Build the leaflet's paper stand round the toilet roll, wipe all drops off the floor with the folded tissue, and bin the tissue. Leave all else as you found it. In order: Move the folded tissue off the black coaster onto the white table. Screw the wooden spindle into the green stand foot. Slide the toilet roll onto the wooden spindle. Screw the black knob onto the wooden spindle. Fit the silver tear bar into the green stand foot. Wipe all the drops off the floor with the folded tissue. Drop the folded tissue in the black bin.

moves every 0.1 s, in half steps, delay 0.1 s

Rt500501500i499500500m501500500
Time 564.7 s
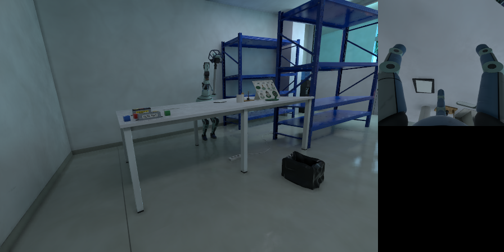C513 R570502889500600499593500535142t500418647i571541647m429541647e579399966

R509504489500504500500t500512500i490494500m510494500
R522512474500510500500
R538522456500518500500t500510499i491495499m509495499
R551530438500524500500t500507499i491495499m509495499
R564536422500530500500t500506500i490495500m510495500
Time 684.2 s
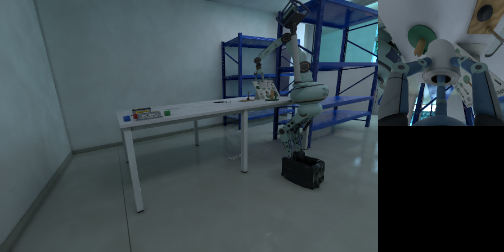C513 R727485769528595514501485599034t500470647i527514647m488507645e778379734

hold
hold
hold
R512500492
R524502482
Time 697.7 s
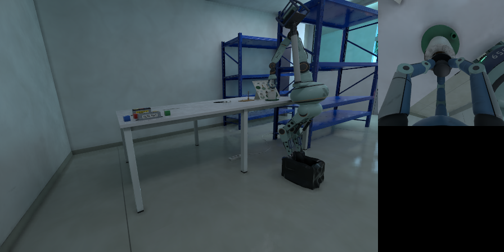C513 R755507755502600498564498423030t500478646i521512646m481511646e795372731

R500506500
R500506500
R500506500
R500506500
R500506500
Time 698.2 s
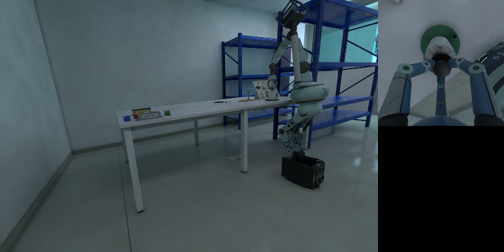C513 R755509755502600498564498423030t500478646i521512646m481511646e794373732

R500506500
R500508500
R500506500
R500500500t500512495i484490491m517491492
Rt500513495i482489491m518491491
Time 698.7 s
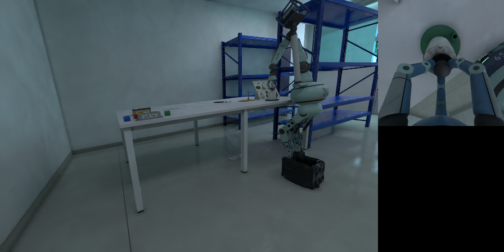C513 R755510755502600498564498423030t500479646i521513646m481512646e793373733

hold
hold
hold
hold
Rt500512495i484490492m516491492
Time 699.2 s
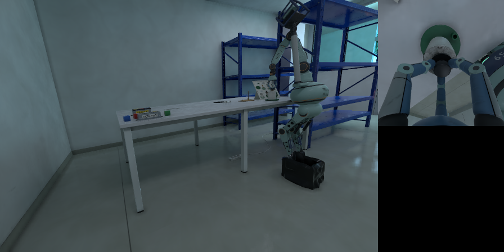C513 R755510755502600499564498423030t500479646i521513646m481512646e793373733

R501500501500504500500t500510496i486491493m514493494
R503502500500510500500
R501502499501518501500
R501502499501524501500t500512495i484491492m516491492
R503502500503528500500t500513494i482490491m518490491
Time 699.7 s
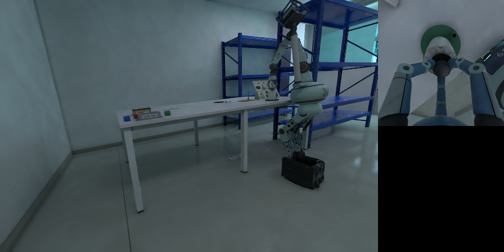C513 R755510755500600499554499416030t500478646i521512646m481512646e794373732

R504500499503530500500t500514494i481489490
R503502497500546500500
R503502500500568500500
R503502500500588500500i481490491
R501502499500602500500
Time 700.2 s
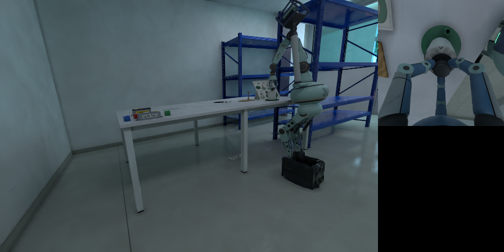C513 R755510755500600500506500400030t500478646i521512645m481512646e794373732

R501500499500608497500
R501502499500608497500
R501502499500608500500
R500502497500608500500
R500502497500608500500
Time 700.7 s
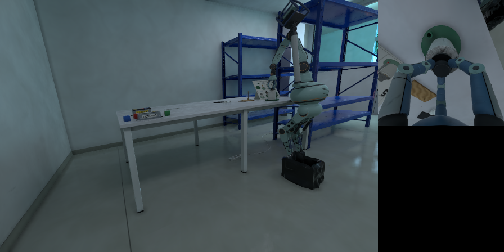C513 R756510755500600500419500441030t500478646i521512646m481511646e794373732

R500500497501608499500
R499500499501610499500
R499502499500608500500
R499502499500608500500
R499500499500608500500
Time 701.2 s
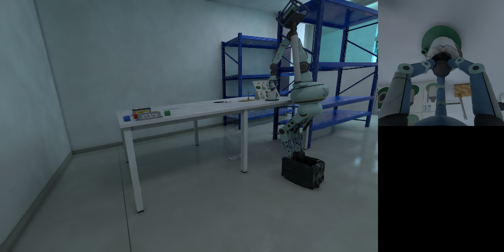C513 R756510755500600500407500537030t500478646i521512646m480511646e794373732

R499500499500610500500
R497502500500608500500
R499502501500606500500
R499502501500606500500
R499500501501606499500
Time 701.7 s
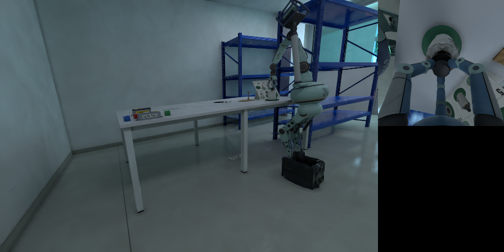C513 R756510755500600500482500598030t500478646i521512645m481511646e794373732

R499500501501608499500
R499502501500608500500
R499502501500608500500
R499502501501608499500
R500500503501608499500
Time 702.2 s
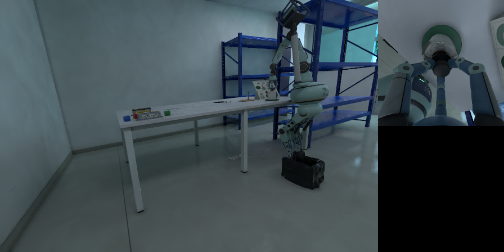C513 R756510755500600500574500568030t500478646i521512645m481511646e794373732

R500500503501606499500
R501502501501606499500
R501502501501606499500
R501502501500584500500
R501502501500556500500
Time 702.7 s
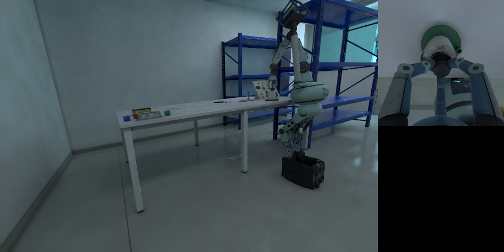C513 R755510755500600500598500481030t500478646i521512645m480511646e794373732

R501502501501528499500
hold
hold
R503502500500500500500
R500500500
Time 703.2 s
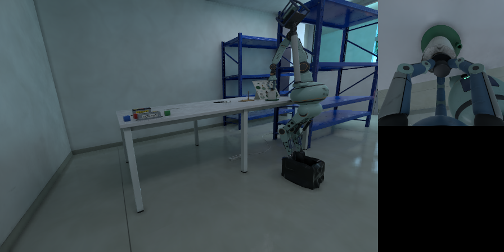C513 R755510755500600500595500469030t500478646i521512646m480511646e794373732

hold
hold
hold
R501500501500498500500t500512495i485491492m516492492
R503502500500494500500t500505498i493496497m507497497
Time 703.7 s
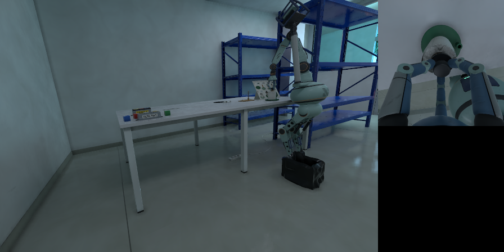C513 R755510755500600500595500469030t500478646i521512646m480511646e794373732

R503502500500490500500t500499500i501500500m500501500
R503502500500486500500t500497500i502501500m498502500
R503502500500480500500t500496500i504502500m497503500
R501502501499470501500
R500500500499450501500i501500500
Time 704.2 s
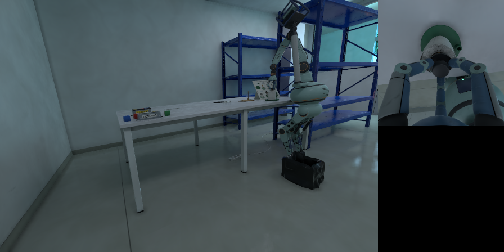C513 R756511755500600500599500486038t500473647i524514646m477513646e794373732

R500500500500428500500t500499500
R500500500500408500500t500498500i500500501m499501500
R500500500500396500500
R500500500499392501500
R500500500499390501500i501500500m499500500
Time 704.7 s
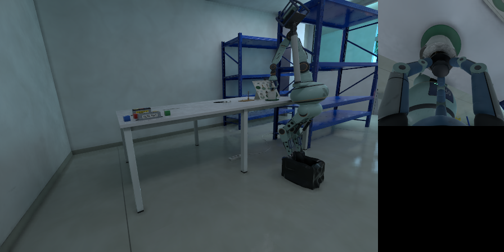C513 R756511755500600500576500565041t500471647i525514647m476514646e794373732

R500500500500388500500
R500500500500388500500
R500500500499390501500
R500500500499390501500
R500500500499388501500
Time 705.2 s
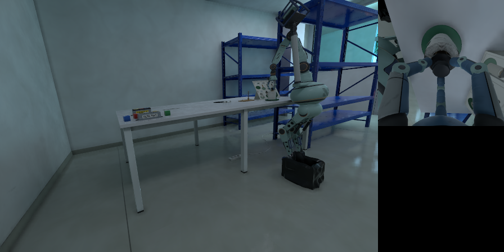C513 R756511755500600500483500599042t500471647i525514647m475514646e794373732

R500500500500388500500
R500500500500390500500
R500500500499390501500
R500500500499388501500
R500500500500388500500
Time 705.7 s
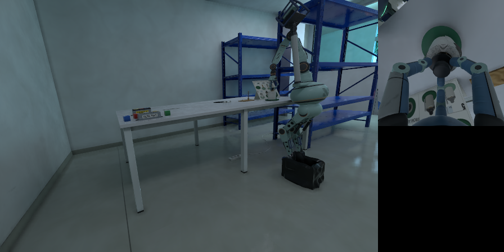C513 R756511755500600499407500536042t500471647i525514647m475514646e794373732

R500500500500388500500
R500500500499388501500
R500500500499388501500
R500500500500390500500
R500500500500390500500
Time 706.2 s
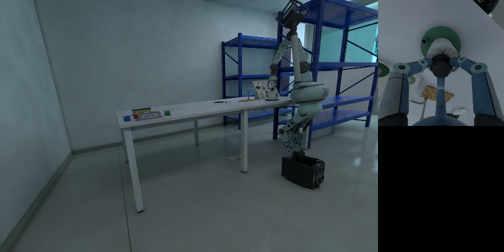C513 R756511755500600500422500437042t500471647i525514647m475514646e794373732

R500500500499390501500
R500500500499390501500
R500500500500390503500
R500500500501388501500
R500500500500388500500
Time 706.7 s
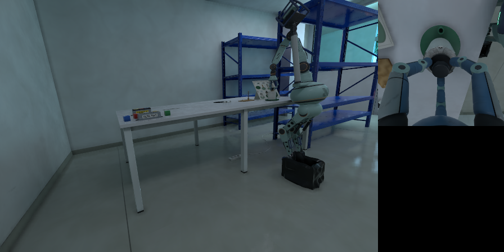C513 R756511755500600500514500401042t500471647i525514647m475514646e794373732

R500500500500388500500
R500500500499396501500
R500500500499434501500
R500500500500476500500
hold
